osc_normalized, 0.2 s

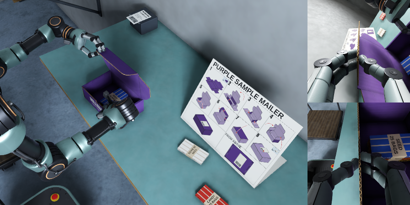R 465 -46 65, -1 72 -69, 100 2 0, 0, tips 0 -5 142, 12 9 144, -12 9 144. L 566 90 246, 26 -96 -11, -39 -1 -92, 0, tips 0 6 145, 12 -8 146, -12 -7 146. Base. Camera 63 -839 1150, 42 49 -77, 76 -65 0

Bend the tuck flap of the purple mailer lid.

[0.002, 0.002, 0.012, 0.000, 0.000, 0.000, 1.00, 0.000, -0.047, 0.027, 0.000, 0.032, 0.019, 0.000, 0.035, 0.017, 0.040, 0.002, 0.049, 0.003, 0.283, 0.015, 1.00, 0.000, 0.060, 0.042, 0.000, -0.058, 0.037, 0.000, -0.053, 0.032, 0.000, 0.000, 0.000]
